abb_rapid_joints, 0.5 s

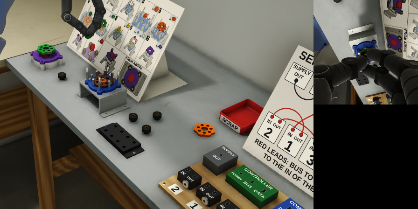R joints 144 -3 -129 109 -55 44 -147, 628 54 201, 0 -28 -96, 91 -40 12, 0, tips 0 -9 175, 15 10 177, -15 5 176. Torso joints 546. Camera -159 -977 832, 60 57 -56, 71 -70 5
MoveAbsJ [144.1,-2.9,-129.0,108.8,-55.4,43.8,-147.3], vmax, fine, tool0;
g_MoveTo 0.0;
Set_thumb [0.0,-8.9,174.5];
Set_index [15.2,10.4,177.2];
Set_middle [-15.2,4.6,176.3];
Set_torso [546.5];

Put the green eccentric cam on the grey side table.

MoveAbsJ [133.9,-8.1,-129.9,106.7,-52.5,34.8,-141.2], vmax, fine, tool0;
Set_thumb [0.0,-5.1,172.8];
Set_index [15.2,5.4,175.0];
Set_middle [-15.2,2.6,175.5];
